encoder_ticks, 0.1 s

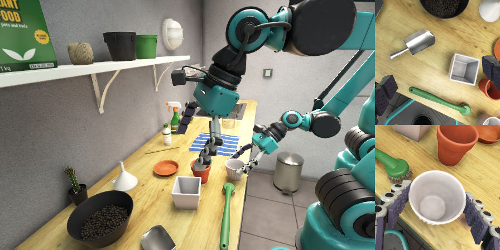R joints -27 0 152 32 47 138, 363 104 61, 43 65 -62, 83 -55 0, 72. L joints 36 -31 83 0 64 -150, 317 390 266, 35 26 -90, 88 -42 22, 116. Torso joints 28. Camera 44 637 470, 69 -63 -37, -69 -73 -5
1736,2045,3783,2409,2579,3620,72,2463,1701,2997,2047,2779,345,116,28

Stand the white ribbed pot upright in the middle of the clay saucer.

1736,1937,3633,2408,2578,3621,70,2463,1700,2997,2047,2779,345,116,28
